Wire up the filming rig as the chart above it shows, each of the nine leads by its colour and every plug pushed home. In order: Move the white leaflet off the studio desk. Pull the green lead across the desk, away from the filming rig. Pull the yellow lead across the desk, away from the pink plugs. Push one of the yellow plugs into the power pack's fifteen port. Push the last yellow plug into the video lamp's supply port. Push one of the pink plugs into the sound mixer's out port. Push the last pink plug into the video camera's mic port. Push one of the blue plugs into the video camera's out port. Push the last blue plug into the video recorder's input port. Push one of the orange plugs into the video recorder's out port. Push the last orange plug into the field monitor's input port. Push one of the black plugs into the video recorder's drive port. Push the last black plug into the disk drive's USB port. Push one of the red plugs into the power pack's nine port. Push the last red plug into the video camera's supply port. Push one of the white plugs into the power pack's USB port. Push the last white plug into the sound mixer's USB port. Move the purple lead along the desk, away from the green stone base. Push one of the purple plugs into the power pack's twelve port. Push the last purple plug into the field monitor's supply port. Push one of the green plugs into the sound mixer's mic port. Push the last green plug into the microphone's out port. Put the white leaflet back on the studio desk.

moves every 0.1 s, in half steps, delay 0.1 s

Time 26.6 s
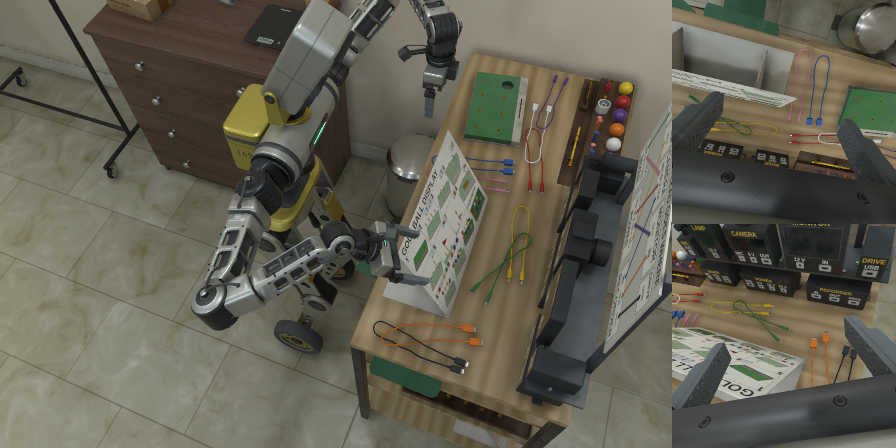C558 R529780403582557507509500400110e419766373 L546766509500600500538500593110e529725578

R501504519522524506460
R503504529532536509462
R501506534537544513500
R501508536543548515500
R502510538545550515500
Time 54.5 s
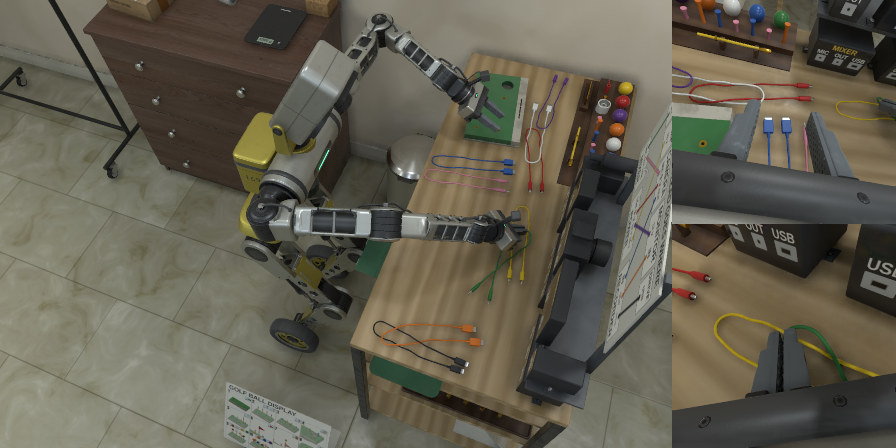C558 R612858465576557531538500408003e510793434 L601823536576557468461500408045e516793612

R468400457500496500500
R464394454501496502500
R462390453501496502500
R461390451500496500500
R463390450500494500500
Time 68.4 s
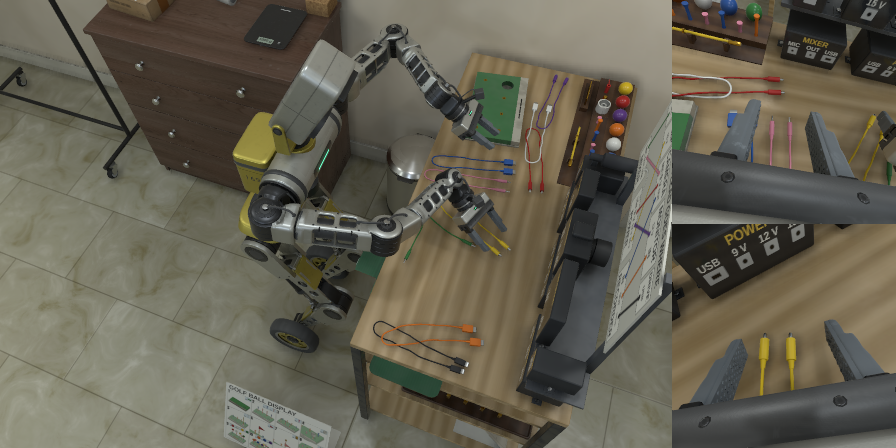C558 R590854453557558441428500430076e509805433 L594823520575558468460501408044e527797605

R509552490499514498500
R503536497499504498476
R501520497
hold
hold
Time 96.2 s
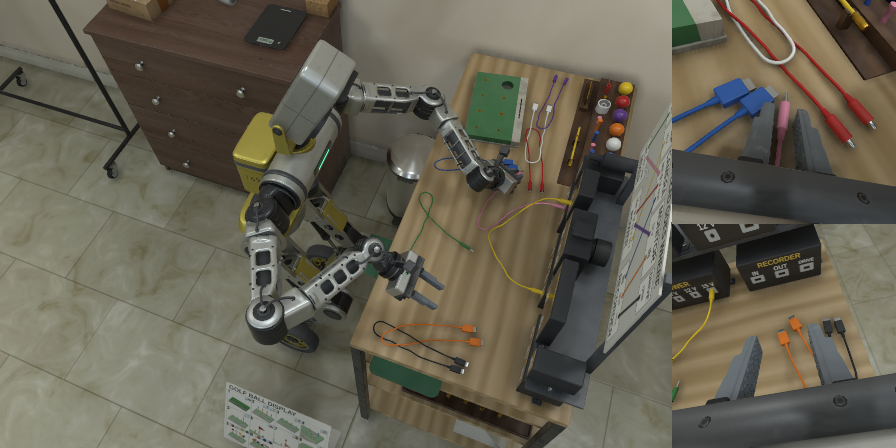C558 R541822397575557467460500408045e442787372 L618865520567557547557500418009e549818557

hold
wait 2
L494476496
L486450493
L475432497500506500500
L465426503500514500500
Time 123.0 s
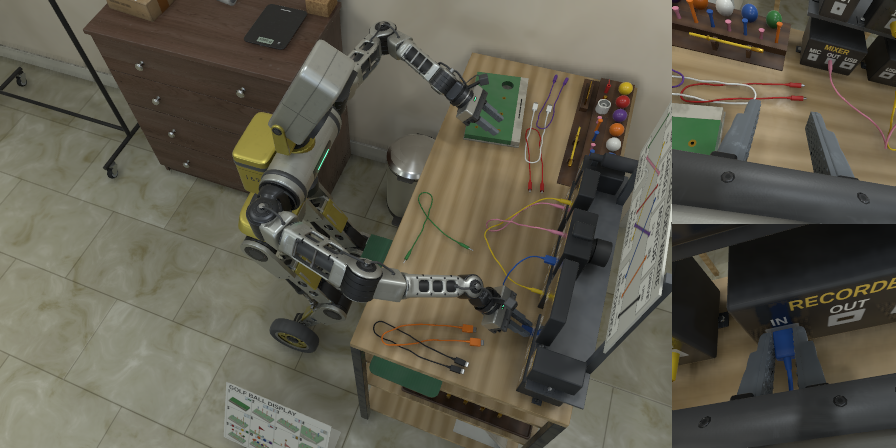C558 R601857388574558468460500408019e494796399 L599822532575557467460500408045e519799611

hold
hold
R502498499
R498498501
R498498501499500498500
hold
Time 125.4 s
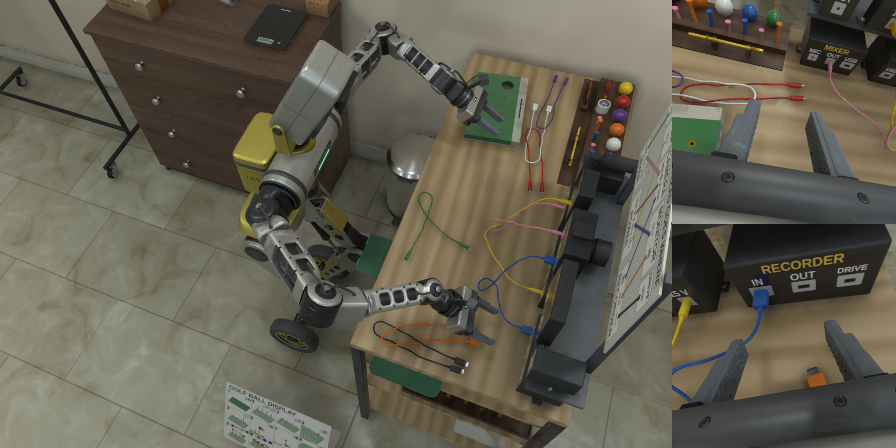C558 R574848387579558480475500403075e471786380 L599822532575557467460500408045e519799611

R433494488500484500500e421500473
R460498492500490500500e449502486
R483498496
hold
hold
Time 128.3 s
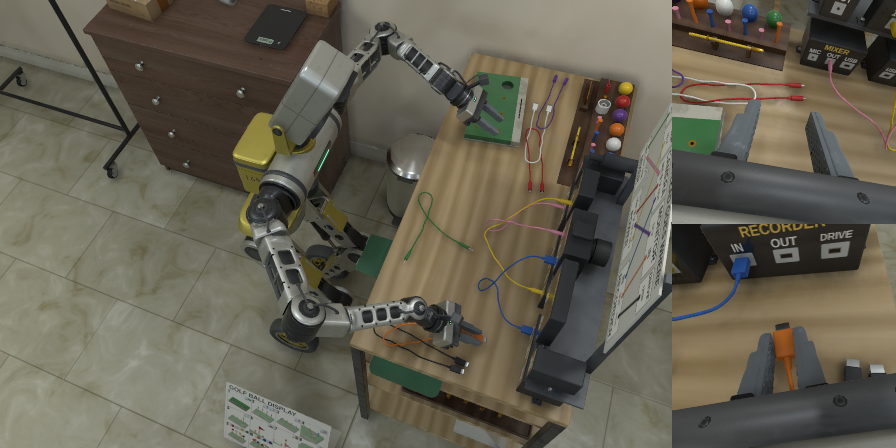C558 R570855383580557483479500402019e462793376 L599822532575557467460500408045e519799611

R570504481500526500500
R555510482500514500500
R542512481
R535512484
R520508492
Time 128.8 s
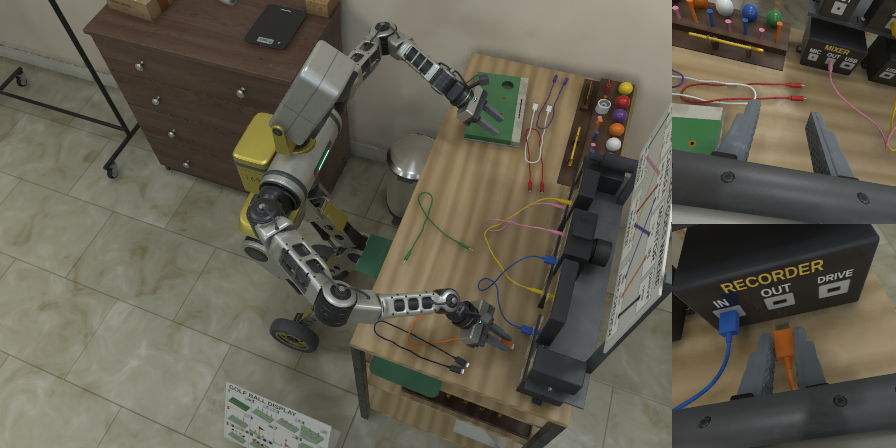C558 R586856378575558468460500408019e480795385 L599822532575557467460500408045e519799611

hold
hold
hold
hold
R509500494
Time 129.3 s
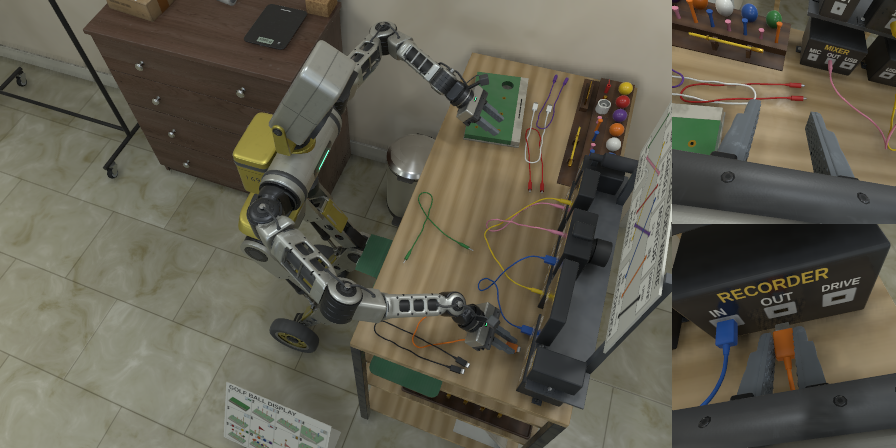C558 R589857377575557468460500408019e482797386 L599822532575557467460500408045e519799611

R517500489
R518500491
R515500494
R512500493
R513500495
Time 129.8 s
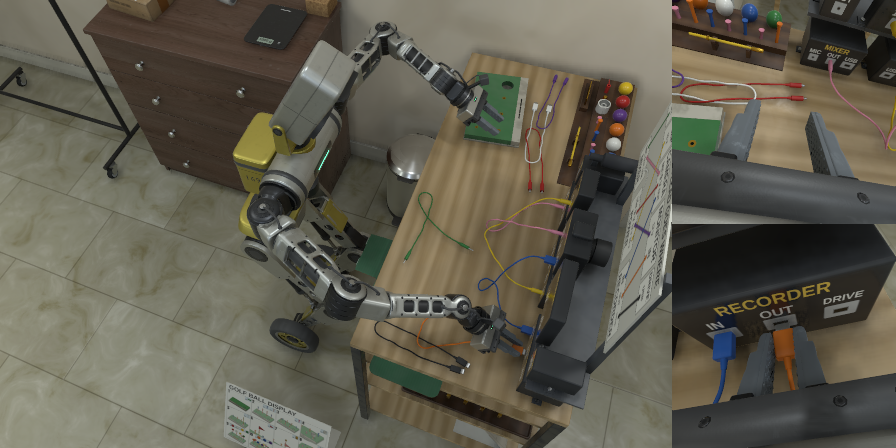C558 R592857375575557468460500408019e485797389 L599822532575557467460500408045e519799611

R514500492
R518500491
R516500491
hold
hold
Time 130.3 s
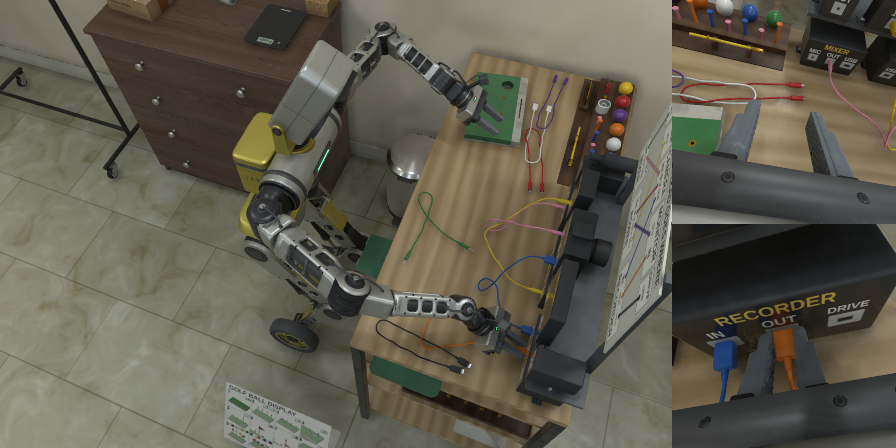C558 R595857374575558468461500408019e487797391 L599822532576557467460500408045e519799611

hold
R503500497
R497500499
hold
hold
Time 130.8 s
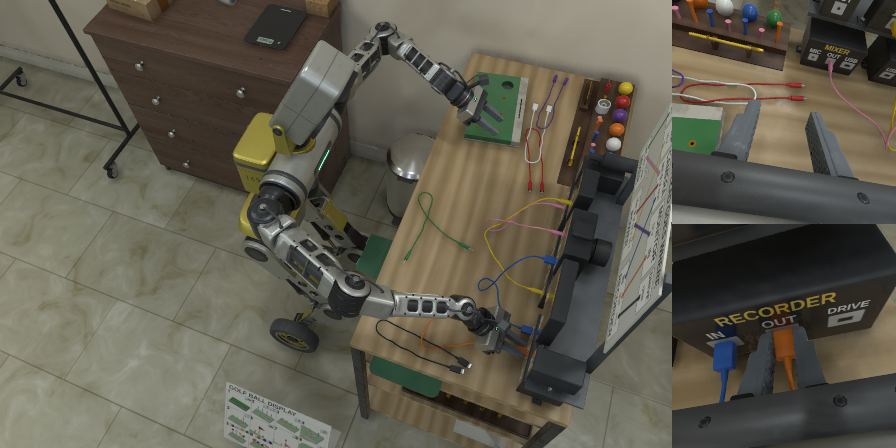C558 R595857374575558468461500408019e487797390 L599822532575557467460500408045e519799611

hold
hold
hold
hold
hold
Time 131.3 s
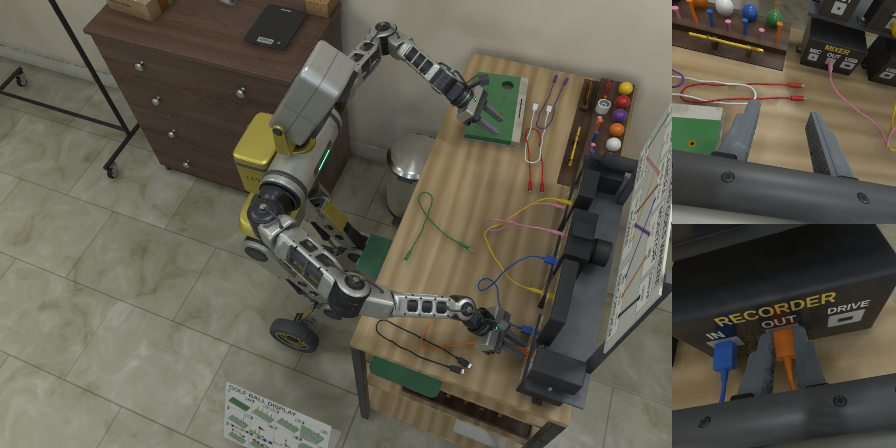C558 R595857374575557468461500408019e487798390 L599822532575557467460500408045e519799611

hold
hold
hold
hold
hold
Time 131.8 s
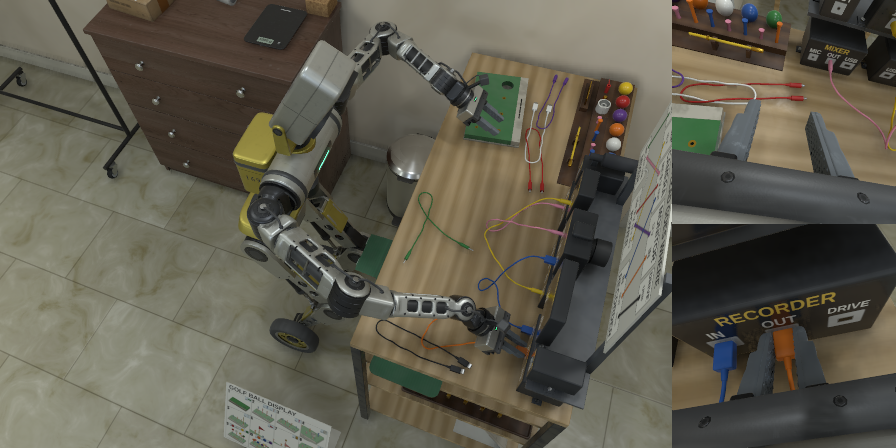C558 R595857374575557468461500408019e487798390 L599822532575557467460500408045e519799611

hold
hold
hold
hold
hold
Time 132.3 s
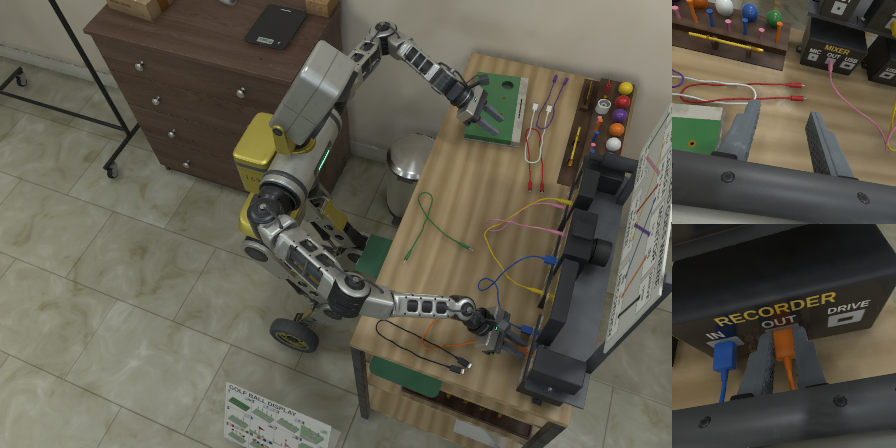C558 R595857374575557468461500408019e487798390 L599822532575557467460500408045e519799611

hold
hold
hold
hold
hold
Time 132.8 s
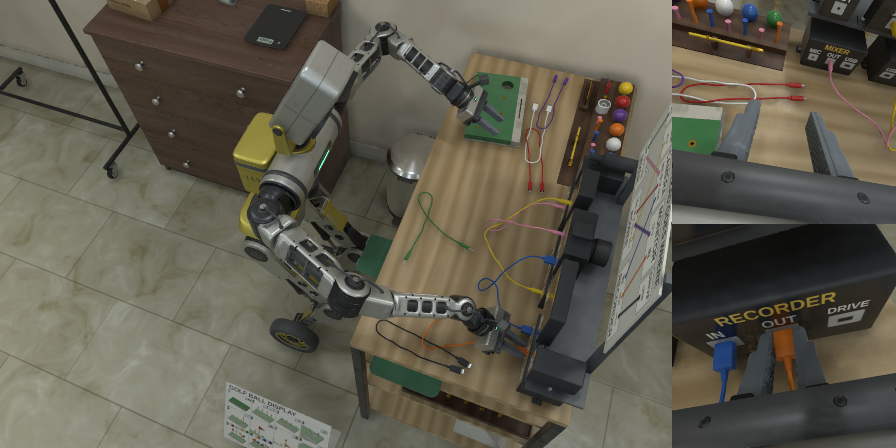C558 R595857374575557468461500408019e487798390 L599822532575557467460500408045e519799611

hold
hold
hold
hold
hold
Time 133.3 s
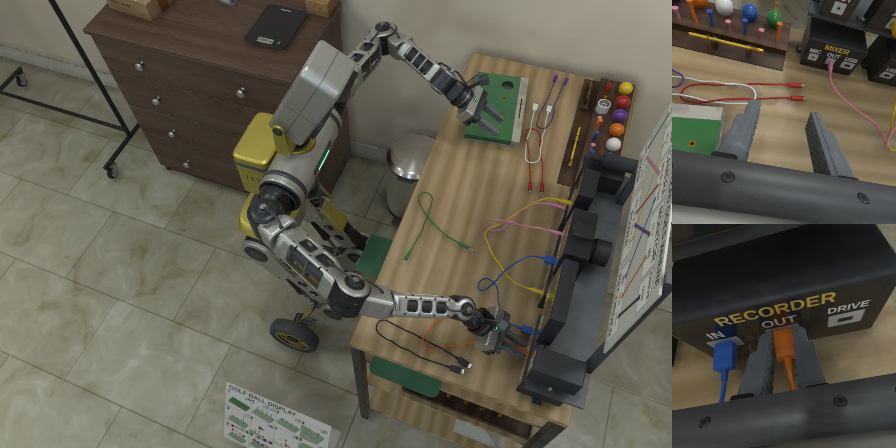C558 R595857374575557468461500408019e487798390 L599822532575557467460500408045e519799611

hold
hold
R497500499500502500510
R497500499500502500509
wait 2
R500498500
R486486508
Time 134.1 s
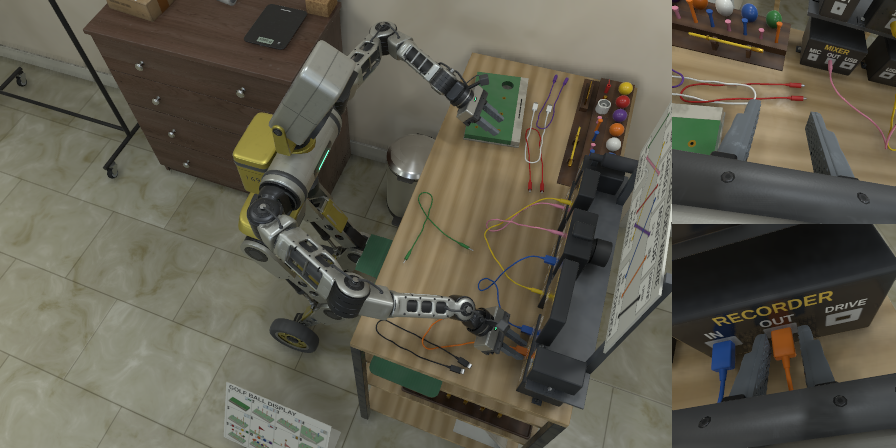C558 R594857374575557467460500408028e486798390 L599822532575557467460500408045e519799611

R468472517498500501540
R456466535500502500540
R450472552500504500538
R446478575500506500500
R446482590500510500500e492478497
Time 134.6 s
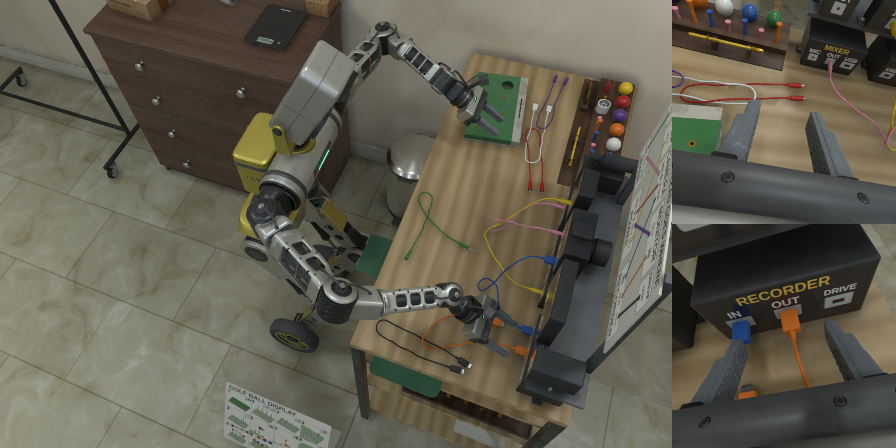C558 R585851381575557466459500409075e479793384 L599822532575557467460500408045e519799611

R453486581500510500500
R465492559501506502500
R482498531501504502500
R496500510
hold
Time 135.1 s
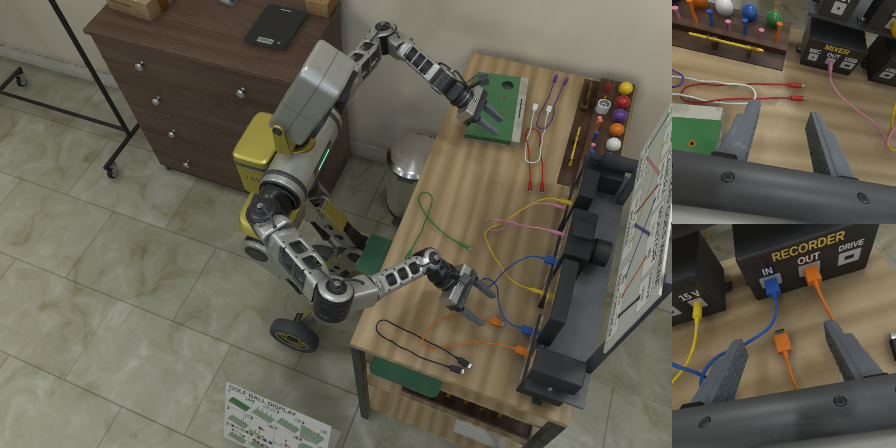C558 R574847399572557461453500412075e478789384 L599822532575557467460500408045e519799611

hold
hold
R520524496500492500460
R538548493500484500460
R540564493500484500460
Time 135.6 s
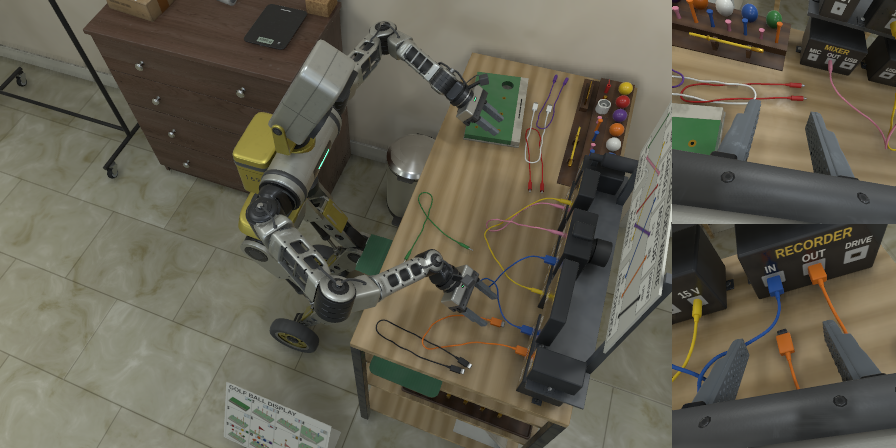C558 R577851399573557464456500410057e479790385 L599822532575557467460500408045e519799611

R534564493500486500487
R520554496
R507538497
R500520500
R500506500
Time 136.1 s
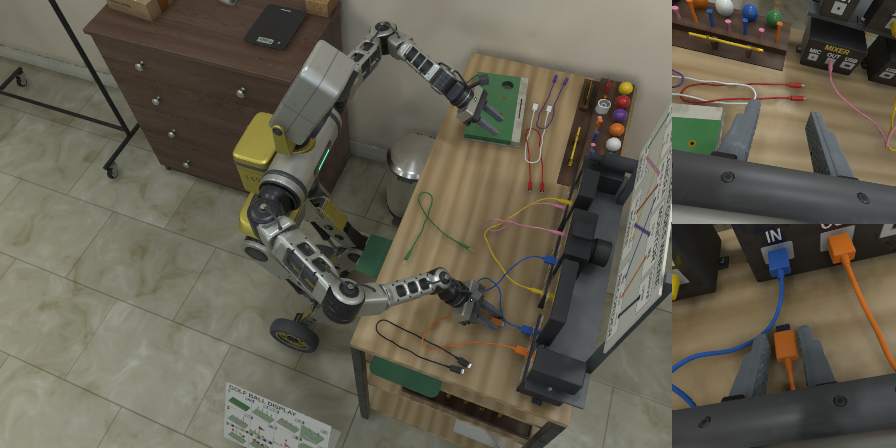C558 R584864397576558470463500407028e483799387 L599822532575557467460500408045e519799611

R500500500
R500500500500498500472
hold
R500500500500500500500
hold
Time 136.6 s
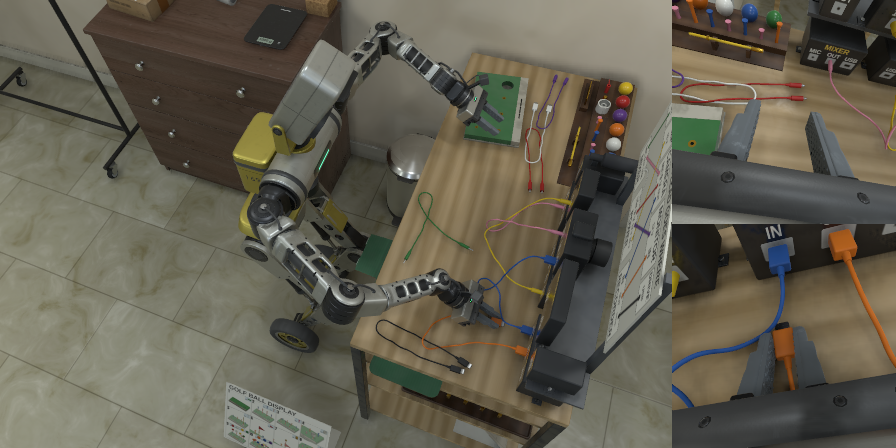C558 R583865397576558470464500407019e483800387 L599822532575557467460500408045e519799611

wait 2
R494476500
R488450503
R488428498
R495414487500502500500
R504402477500504500500
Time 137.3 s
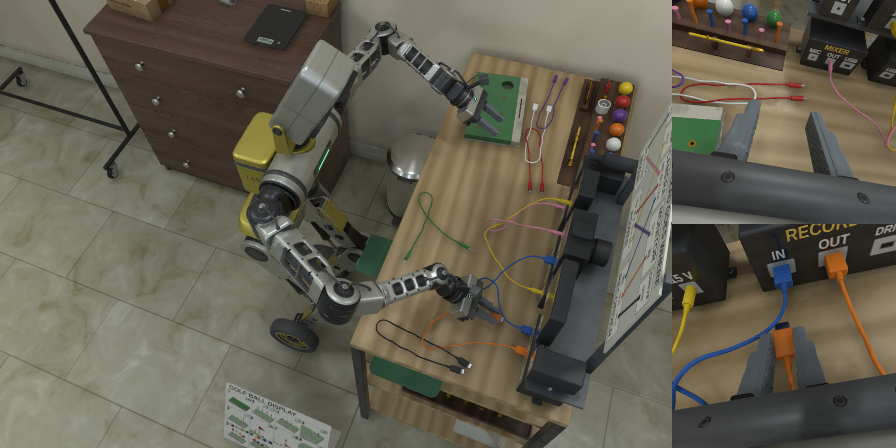C558 R582855397576557470464500407019e480794385 L599822532575557467460500408045e519799611

R509396468500504500500e485438500
R512398465500504500500
R515410468
R524442473500502500500
R532478477
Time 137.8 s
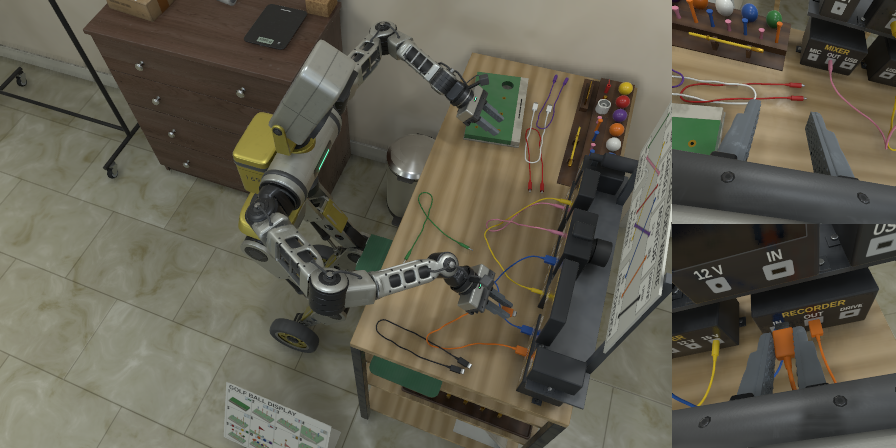C558 R584828389575557468461500408019e476780385 L599822532575557467460500408045e519799611

R536502482
R535510484
R522508491
hold
hold
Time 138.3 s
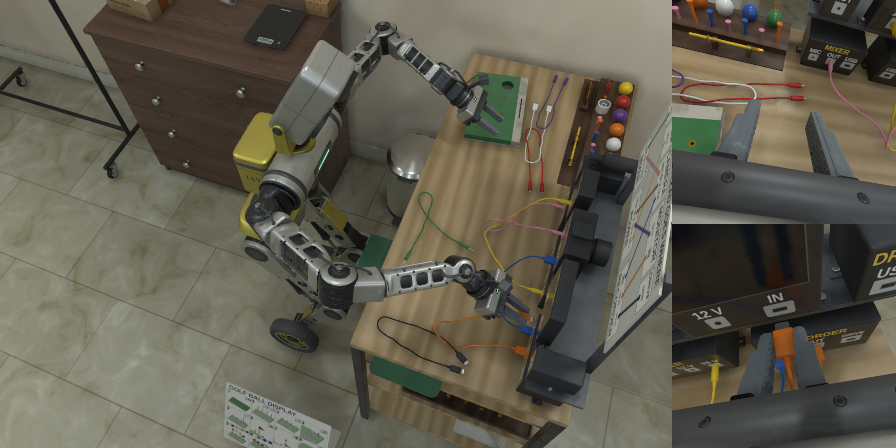C558 R592827385575557468460500408019e482781389 L599822532575557467460500408045e519799611

hold
hold
R509500494
R518500491
R519500493
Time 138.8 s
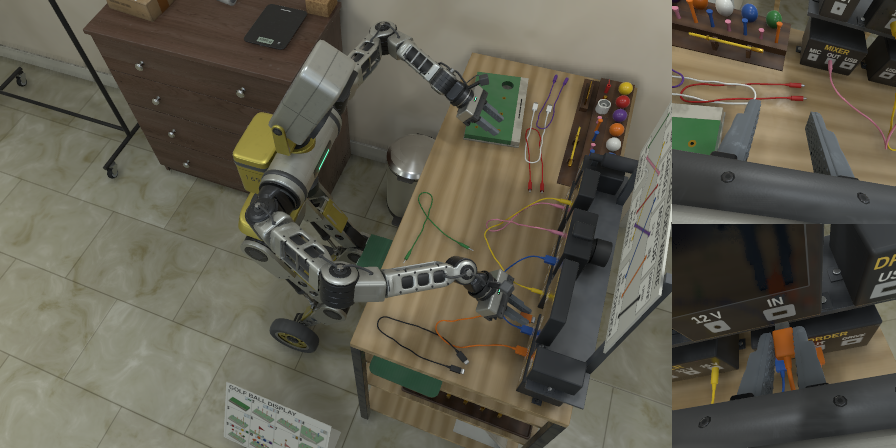C558 R593827384575557467460500408019e482781389 L599822532575557467460500408045e519799611

R515500494
R513498495
R515500494
R517500493
R516500491
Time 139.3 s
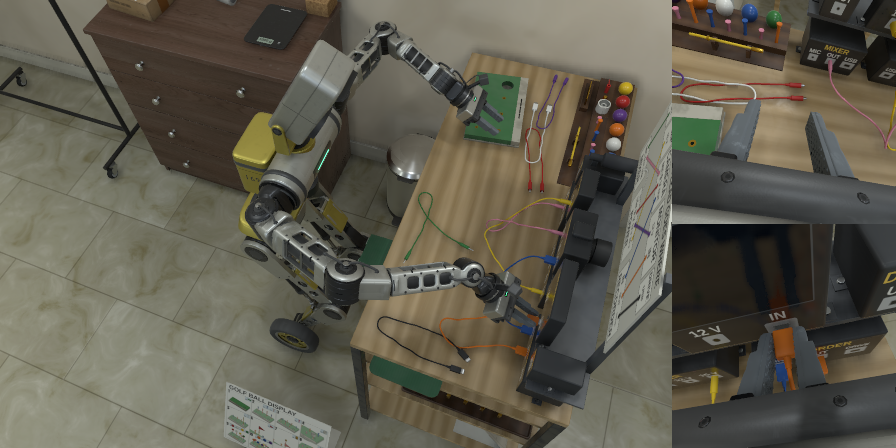C558 R597827383575558468460500408019e485782391 L599822532576557467460500408045e519799611

R514500492
hold
hold
R501500497
R498500501
R496500501
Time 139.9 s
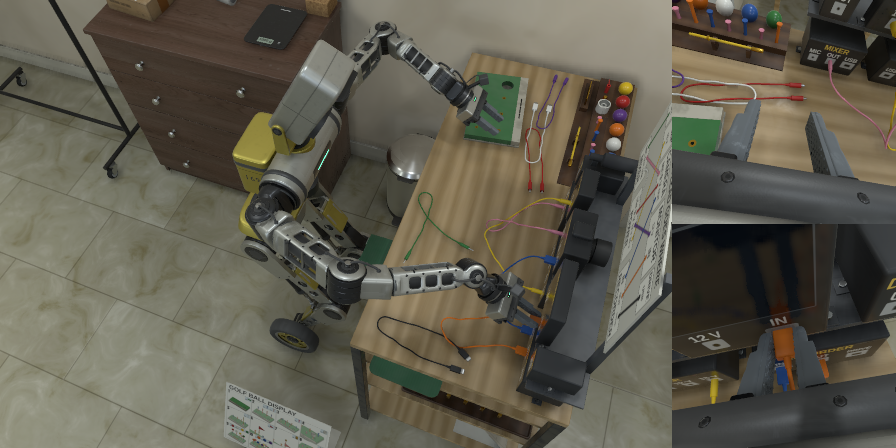C558 R598827382575558468460500408019e486783392 L599822532575557467460500408045e519799611

hold
hold
R496500501500500500510
R498500501500500500509
hold
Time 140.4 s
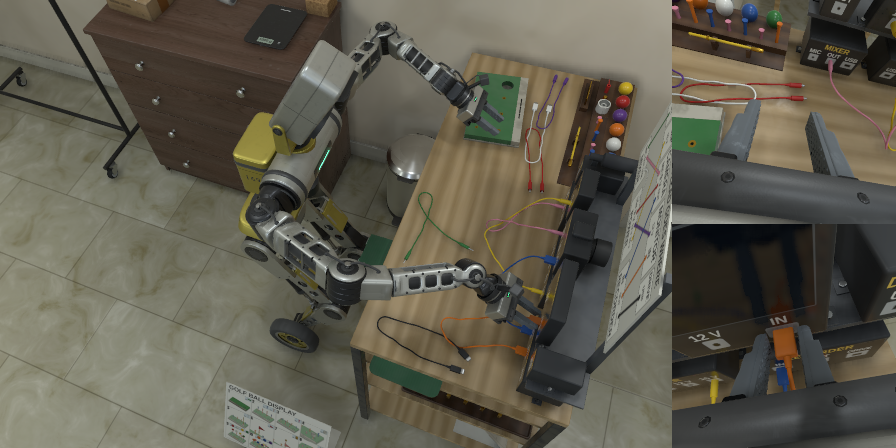C558 R598827382575557468460500408028e486783392 L599822532575557467460500408045e519799611

hold
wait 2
R498496501
R483484507
R468472513500500500540
R454464520501504502540e465464484
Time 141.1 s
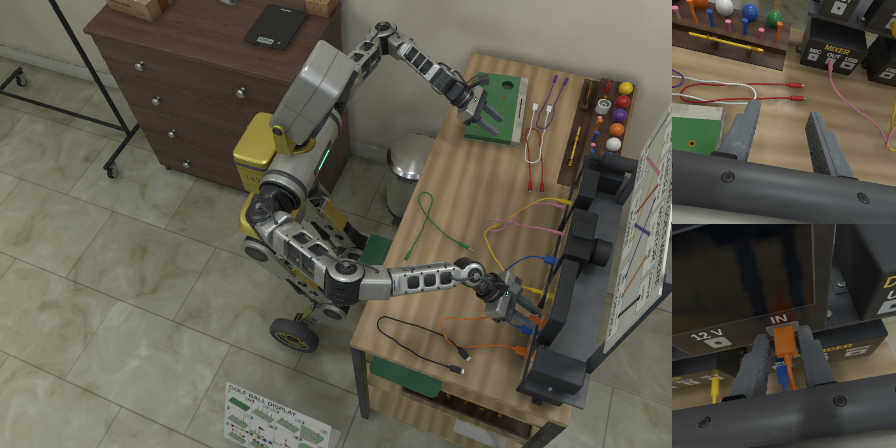C558 R596825383575557467460500408028e484782391 L599822532575557467460500408045e519799611

R444464522501508504540e464462484
R429486517502514506539e460474479
R415516508505520507500e458488476
R409546498506524509500e457500474
R406564490506524509500e459512473
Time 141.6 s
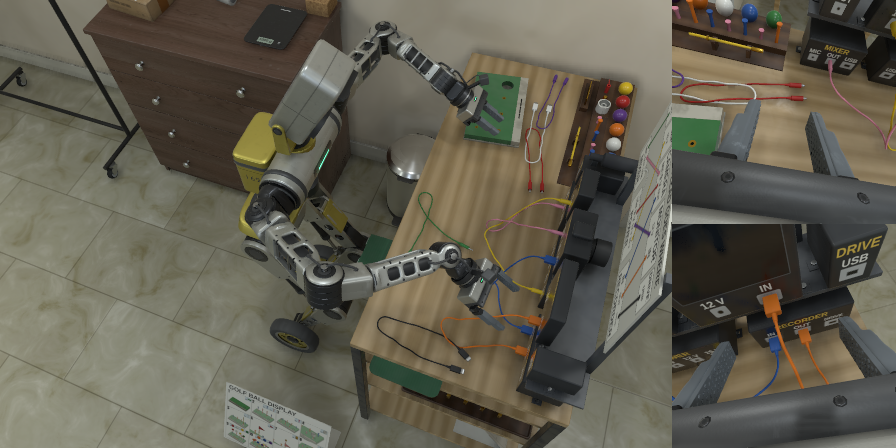C558 R579821387570560461451500413100e474774385 L599822532575557467460500408045e519799611

R408572489506522509500e462518474
R412570490505522507500e465520477
R430556491504518505500e474516484
R450540494502512506500
R475520497
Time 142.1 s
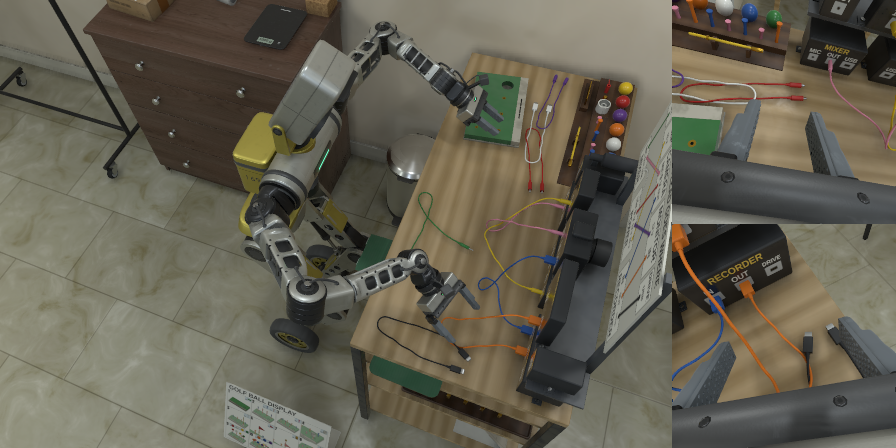C558 R555837385558566451435501424100e464778379 L599822532575557467460500408045e519799611

R493506498501502502500
hold
R500500500
R502504499500502500460
R507522491500506500460
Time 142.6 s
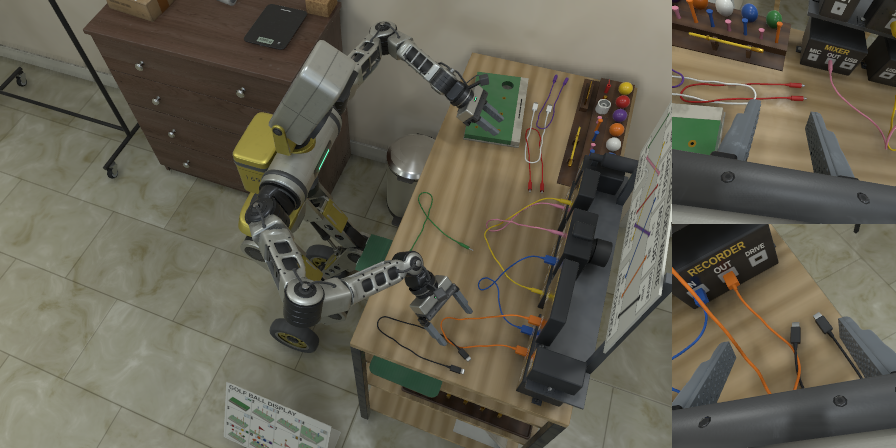C558 R552840384555567450433500426100e463779378 L599822532575557467460500408045e519799611

R515544479500514500460
R521568466500520500463
R523580461500524500500
R519576471500518500500
R510562483500510500500
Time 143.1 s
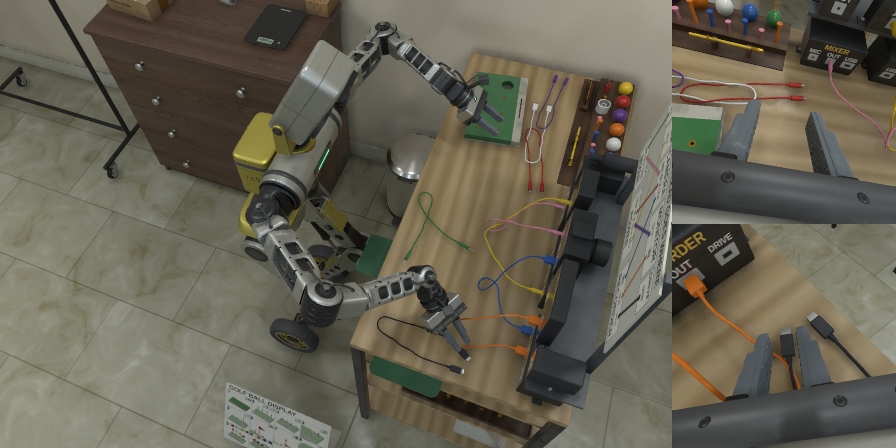C558 R557856377546567442422500438024e472786381 L599822532575557467460500408045e519799611

R503544492
R501530497
R500514500
hold
hold
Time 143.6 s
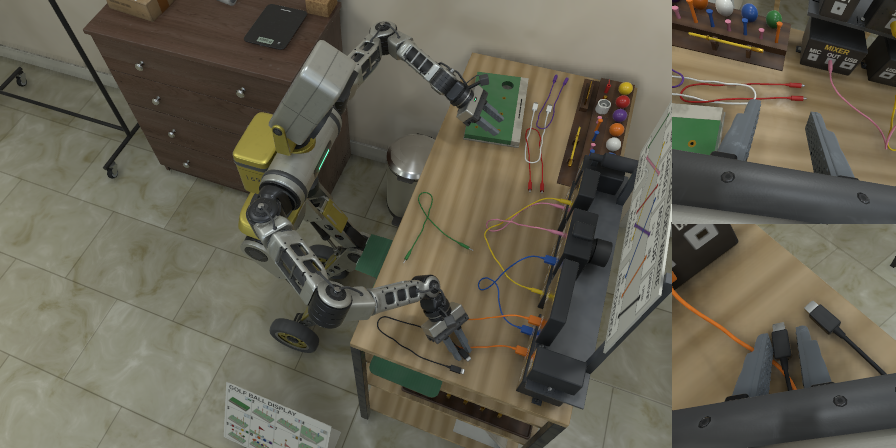C558 R558865375545567441420500440024e476792382 L599822532575557467460500408045e519799611

R500500500500500500476
hold
hold
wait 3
R496478506
R495458509e490470497
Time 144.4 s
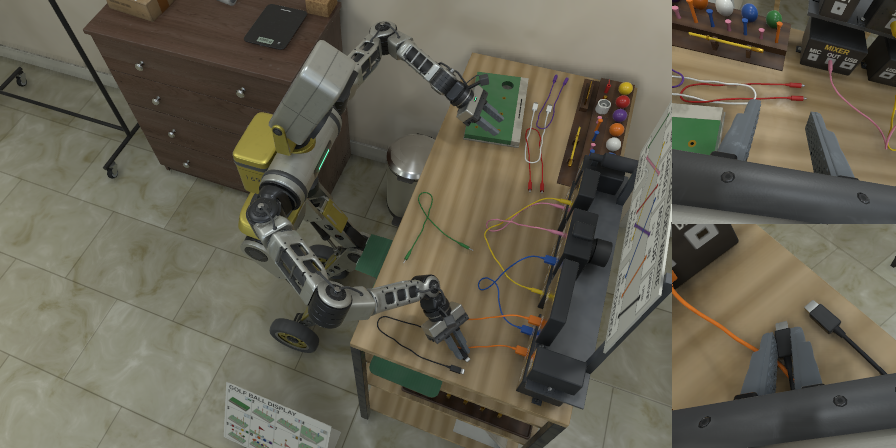C558 R558865375545567441420500440015e476793382 L599822532575557467460500408045e519799611

R505452502500490500500
R520460492500478500500
R544476476500462500500
R562490462500450500500
R566498461500448500500e487522490
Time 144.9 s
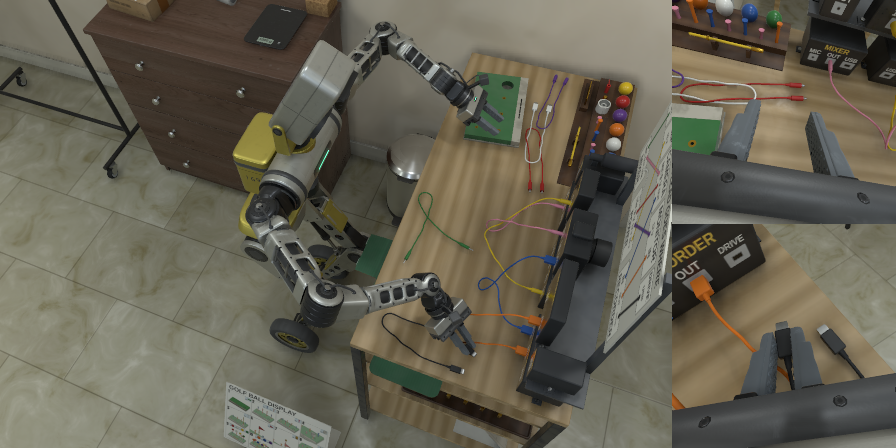C558 R562855374554567449431500428015e471787380 L599822532575557467460500408045e519799611

R561500463500454500500e501522497
R552504469499468498500e516510509
R547508477499484498500
R540510482499494498500
R533512487
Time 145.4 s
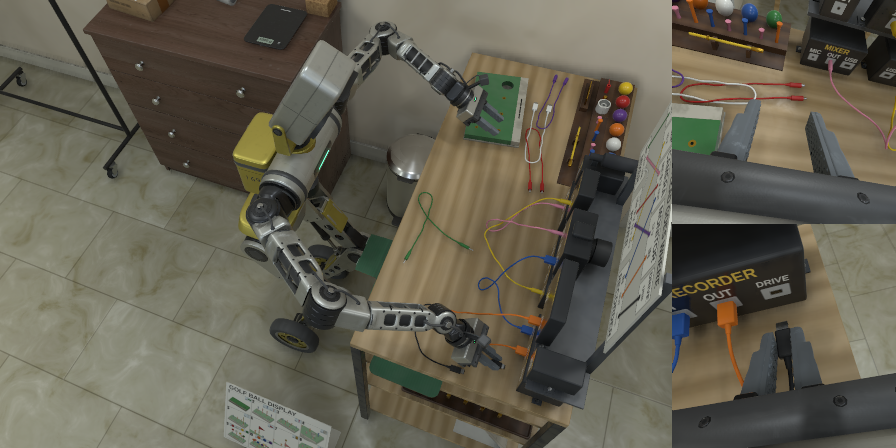C558 R578855365568567470460500409015e474791382 L599822532575557467460500408045e519799611

R520506492
R507502497
hold
hold
R509500496
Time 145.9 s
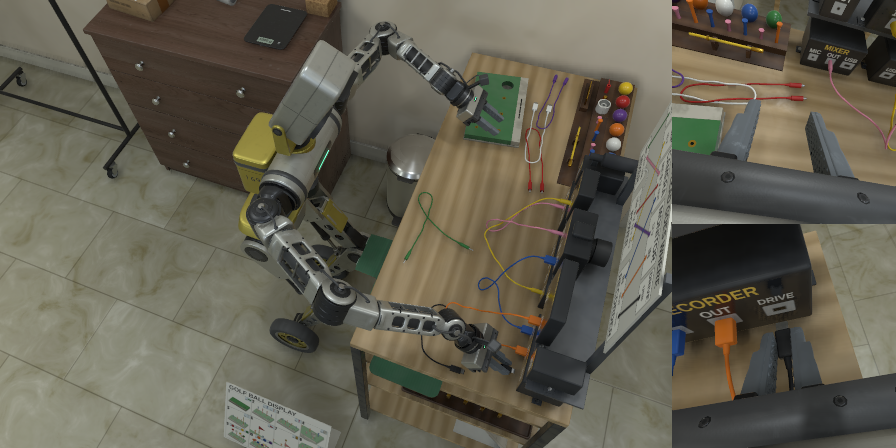C558 R583857363568567470460500408015e479793384 L599822532575557467460500408045e519799611

R518500491
R519502493
R515502494
R513500495
R512498493
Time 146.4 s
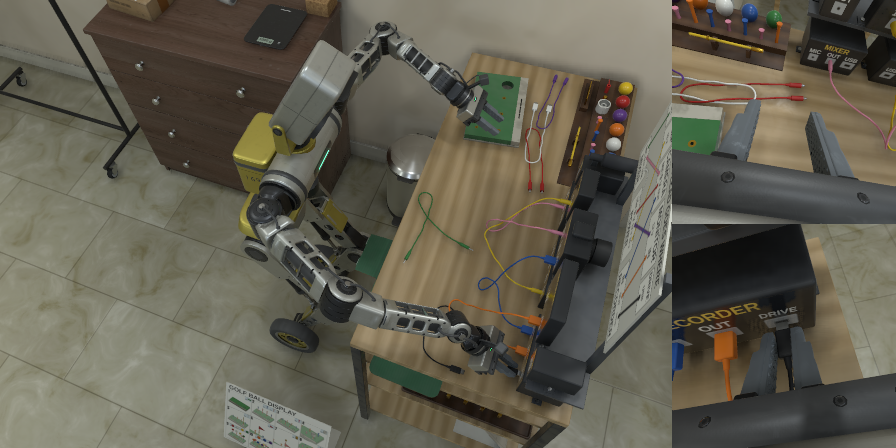C558 R587857361568567470460500408015e482795386 L599822532575557467460500408045e519799611

R516500491
R519500493
hold
hold
R507500497
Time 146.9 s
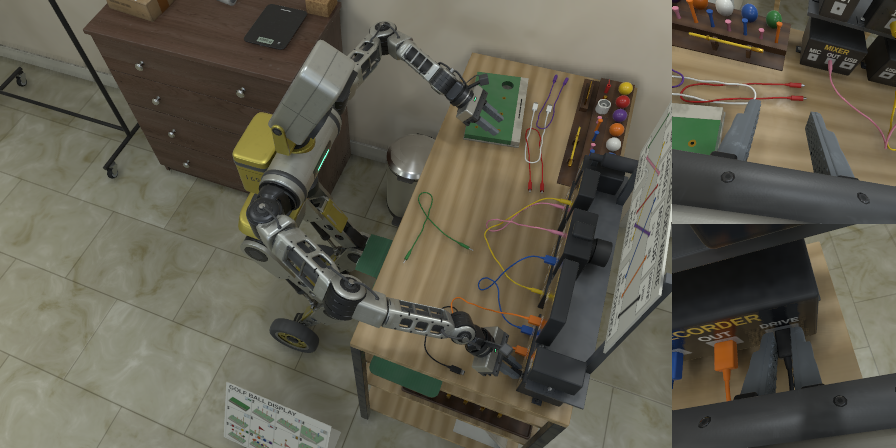C558 R589857360568567470460500408015e484797388 L599822532576557467460500408045e519799611

hold
hold
R502500499
R498500501
R496500501
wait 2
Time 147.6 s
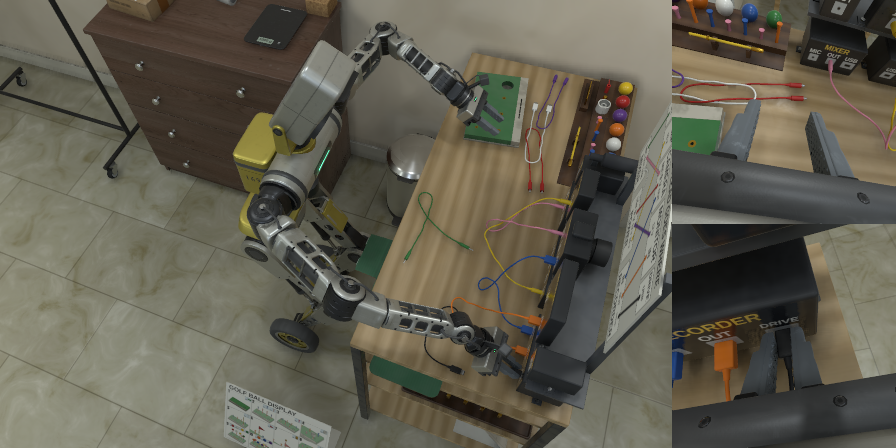C558 R589857360569566470460500408015e484796388 L599822532575557467460500408045e519799611

R496500501501500502510
R498500501
hold
hold
hold
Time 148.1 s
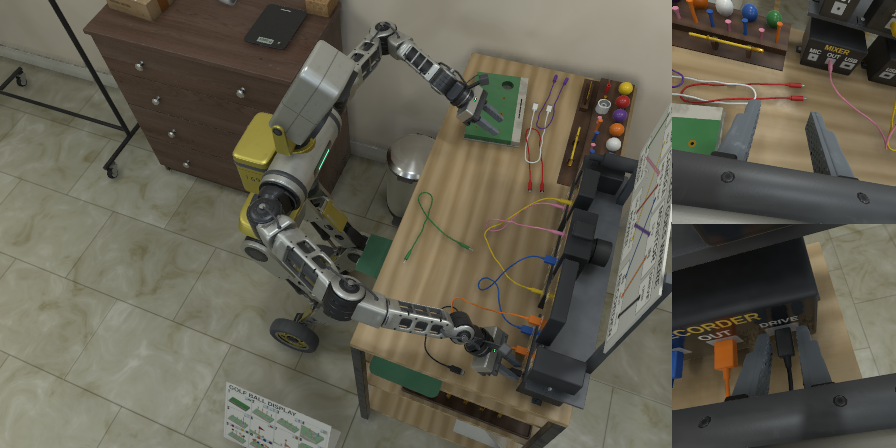C558 R588857360568567470460500408025e484796388 L599822532575557467460500408045e519799611

R500500500
R498498501
R482484509
R463470515500500500540
R445464518499500498540
R428466518499502496540
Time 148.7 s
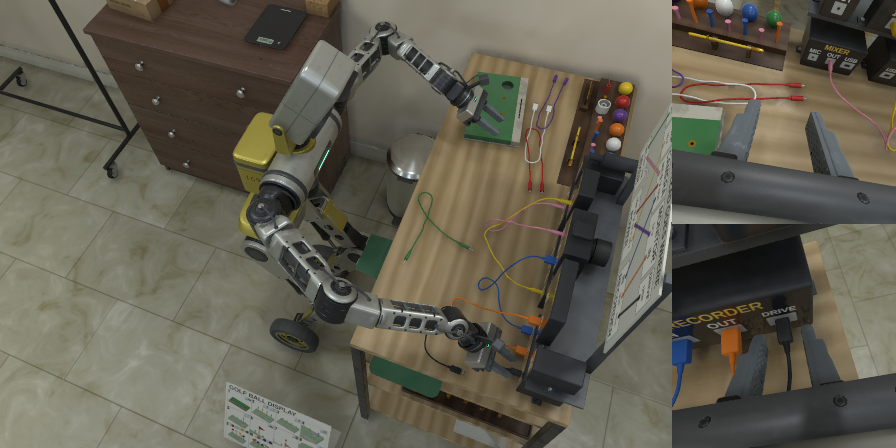C558 R583852363568567470460500408049e479792385 L599822532575557467460500408045e519799611

R407466520497504493537
R390466522496504491500
R386466522496504491500
R392468521496502491500
R414474517497502493500
